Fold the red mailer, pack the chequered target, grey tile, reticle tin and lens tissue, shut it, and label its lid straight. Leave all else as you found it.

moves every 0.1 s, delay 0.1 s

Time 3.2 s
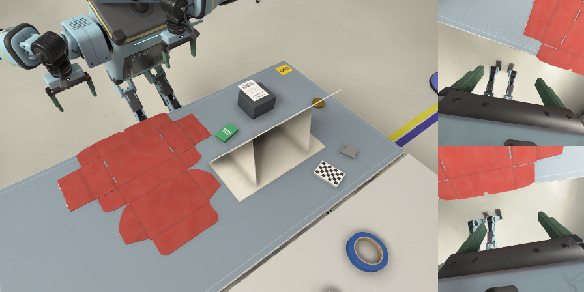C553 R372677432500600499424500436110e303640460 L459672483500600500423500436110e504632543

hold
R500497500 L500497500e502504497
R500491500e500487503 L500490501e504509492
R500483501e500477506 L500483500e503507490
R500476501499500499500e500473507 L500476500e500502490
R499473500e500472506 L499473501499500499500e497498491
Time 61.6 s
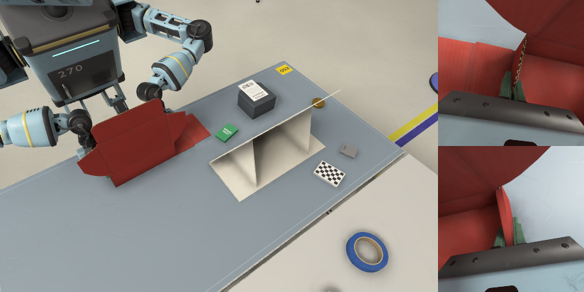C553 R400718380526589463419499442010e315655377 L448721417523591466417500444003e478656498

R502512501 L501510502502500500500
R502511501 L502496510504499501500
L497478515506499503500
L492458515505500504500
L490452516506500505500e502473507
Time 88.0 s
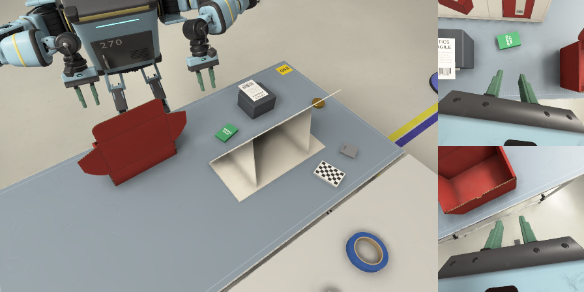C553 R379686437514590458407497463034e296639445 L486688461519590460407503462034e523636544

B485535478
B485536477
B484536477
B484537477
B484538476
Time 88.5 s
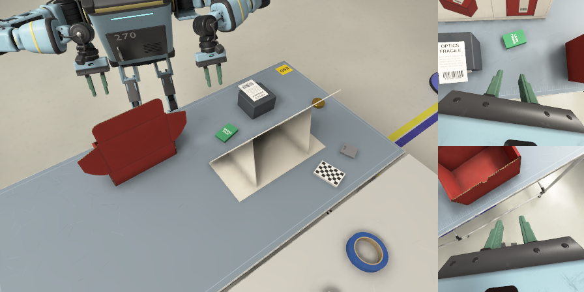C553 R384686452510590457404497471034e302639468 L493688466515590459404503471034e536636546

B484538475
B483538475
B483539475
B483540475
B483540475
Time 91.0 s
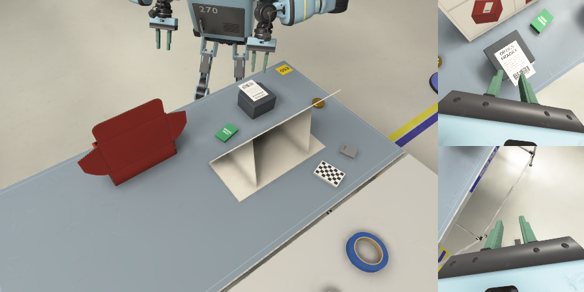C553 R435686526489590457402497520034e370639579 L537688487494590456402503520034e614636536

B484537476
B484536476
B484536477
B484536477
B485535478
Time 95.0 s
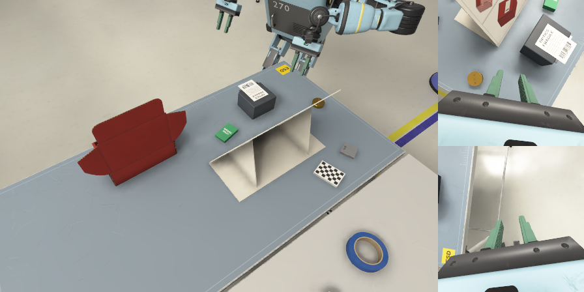C553 R499686563472590466420497560034e463639638 L575688484476590463420503559034e665636497

hold
B500500499
B501501498
B501502497
B500504496
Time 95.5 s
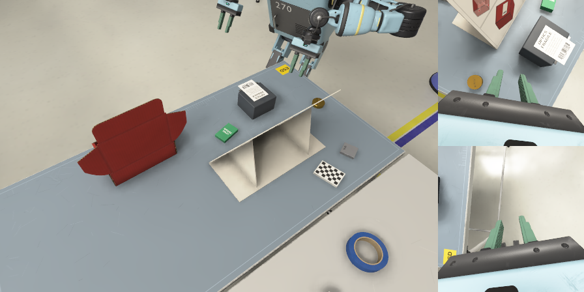C553 R500686564471590467421498562034e466639639 L574688483475590464421503561034e665636493

B500505495
B500506494
B500506493
B500507492
B501508491
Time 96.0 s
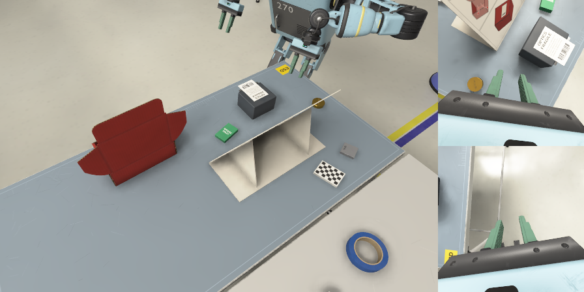C553 R501686564471590467422497563034e468639641 L574688482474590464422503563034e664636490

B501508491
B501509491
B500509490
B500509489
B501510489
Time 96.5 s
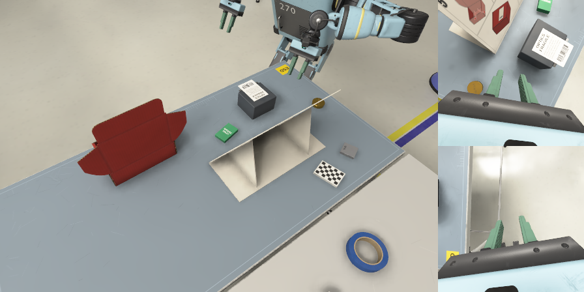C553 R502686565469590469425497566034e472639642 L572688480473590465425503566034e663636485

B501511488
B501511488
B501510488
B500510488
B500510488
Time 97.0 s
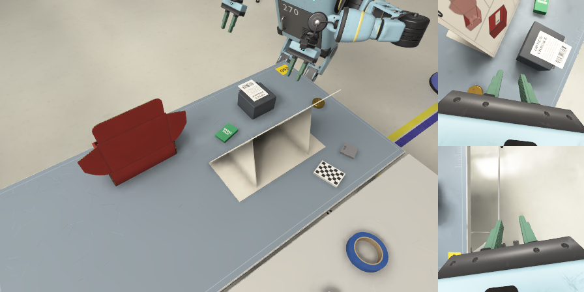C553 R504686565468590470428497569034e477639644 L570688478472590466427503569034e660636479

B501511489
B501511489
B501510489
B500509489
B500509490
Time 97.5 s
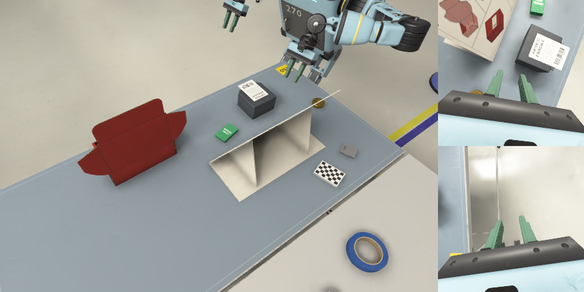C553 R506686566467590472431497572034e483639646 L568688475470590468431503572034e658636472

B500508491
B501508491
B501507492
B501507493
B500506494
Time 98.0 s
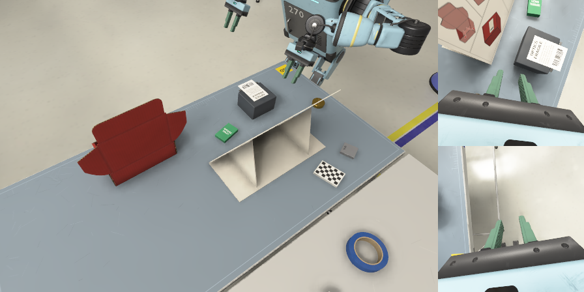C553 R507686567466590473434497575034e487639647 L566688474469590469433503575034e656636468

B500505494
B500504495
B500503496
B500502497
hold
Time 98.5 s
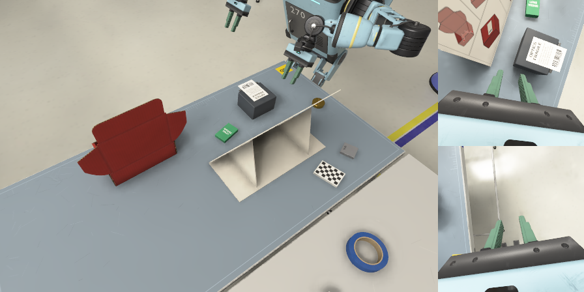C553 R508686567465590473435497576034e489639648 L564688473468590469435503576034e655636465

B500501500
hold
hold
hold
hold
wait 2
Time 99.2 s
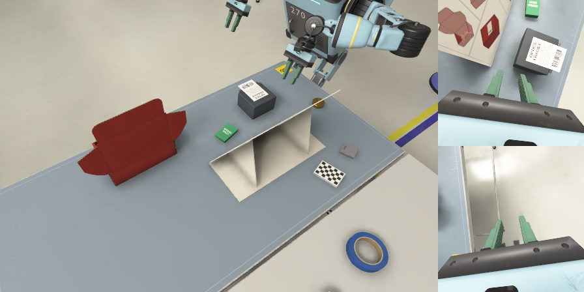C553 R508686567465590474435497576034e490639648 L564688473468590469435503576034e655636465

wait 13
L489500513
L478500525
L475500529
L478500526e468491506
L487500516e481494504
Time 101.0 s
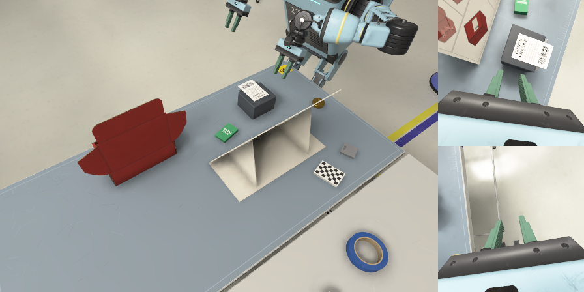C553 R508686567465590474435497576034e490639648 L556688483468590469435503576034e644634465

L496500505
hold
hold
hold
hold
B500502500
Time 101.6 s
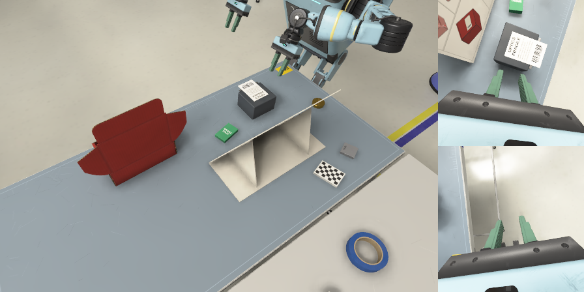C553 R508686567465590474435497576034e490638648 L554688485468590469435503576034e639633466

B499507502
B497515503
B495522505
B494527506
B494530507
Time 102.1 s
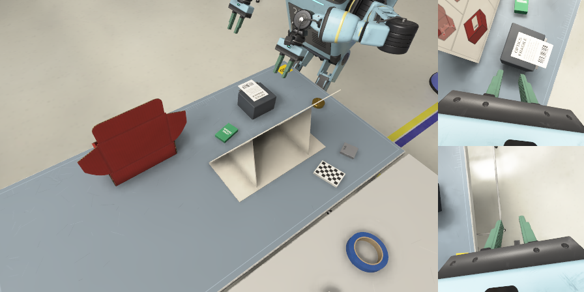C553 R513686562465590473435498576034e494638643 L559688481469590469434503575034e645633463

B494532507
B494531507
B494527506
B495521505
B497515503
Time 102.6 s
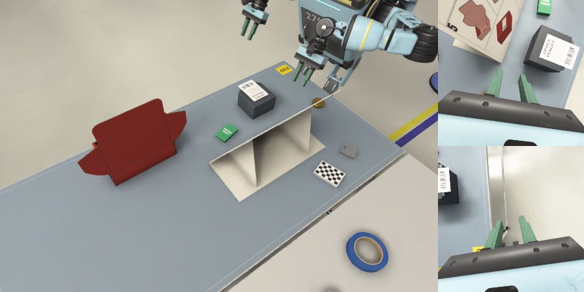C553 R528686549466590472433497574034e506638629 L576688468469590468432503574034e662633453

B499508501
B500503500
B500503500
B501507501
B501512501
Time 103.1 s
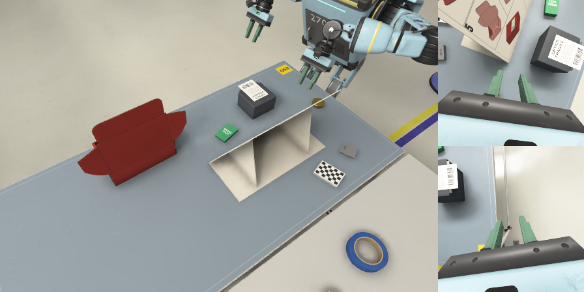C553 R531686545466590472432497574034e510638626 L580688466469590468432503573034e667633450

B501517501
B501520502
B501523502
B501526502
B502529502
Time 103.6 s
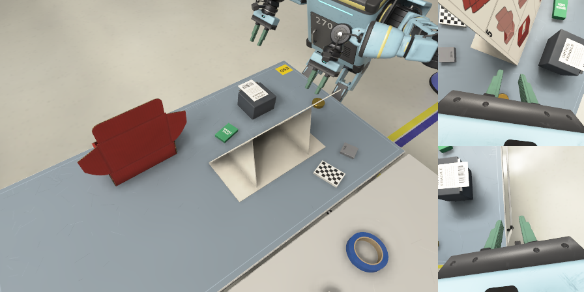C553 R537686537466590472432497573034e516638617 L587688458470590468432503573034e673633443

B502531502
B502533502
B502535502
B502536503
B502537503
